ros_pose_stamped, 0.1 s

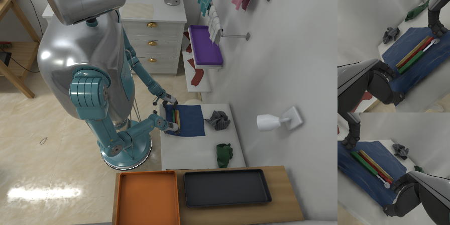R 365 -124 18, 0 0 -100, 100 0 0, 44, tips 15 17 124, 21 77 125, 4 76 125. L 368 73 18, 0 0 -100, -100 1 0, 44, tips 15 -17 124, 21 -77 126, 4 -76 125. Base. Camera 239 -595 1079, 10 50 -86, 99 -7 8
right_pose: {position: {x: 0.3652, y: -0.1244, z: 0.0175}, orientation: {x: -0.708, y: -0.706, z: 0.000, w: 0.002}}
right_gripper: {position: 0.0442}
right_thumb: {thumb_x: 0.0150, thumb_y: 0.0173, thumb_z: 0.1242}
right_index: {index_x: 0.0208, index_y: 0.0766, index_z: 0.1250}
right_middle: {middle_x: 0.0041, middle_y: 0.0763, middle_z: 0.1251}
left_pose: {position: {x: 0.3676, y: 0.0729, z: 0.0175}, orientation: {x: -0.705, y: 0.710, z: -0.001, w: 0.001}}
left_gripper: {position: 0.0444}
left_thumb: {thumb_x: 0.0148, thumb_y: -0.0173, thumb_z: 0.1242}
left_index: {index_x: 0.0212, index_y: -0.0768, index_z: 0.1259}
left_middle: {middle_x: 0.0040, middle_y: -0.0764, middle_z: 0.1253}
base: {forward: 0.0000, left: 0.0000, turn_left: 0.000}

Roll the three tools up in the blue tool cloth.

right_pose: {position: {x: 0.3652, y: -0.1245, z: 0.0125}, orientation: {x: -0.708, y: -0.706, z: 0.000, w: 0.002}}
right_gripper: {position: 0.0444}
right_thumb: {thumb_x: 0.0152, thumb_y: 0.0176, thumb_z: 0.1242}
right_index: {index_x: 0.0207, index_y: 0.0767, index_z: 0.1250}
right_middle: {middle_x: 0.0041, middle_y: 0.0764, middle_z: 0.1251}
left_pose: {position: {x: 0.3676, y: 0.0729, z: 0.0125}, orientation: {x: -0.705, y: 0.709, z: -0.002, w: 0.000}}
left_gripper: {position: 0.0443}
left_thumb: {thumb_x: 0.0148, thumb_y: -0.0178, thumb_z: 0.1242}
left_index: {index_x: 0.0212, index_y: -0.0766, index_z: 0.1259}
left_middle: {middle_x: 0.0038, middle_y: -0.0764, middle_z: 0.1254}
base: {forward: 0.0001, left: 0.0001, turn_left: 0.000}
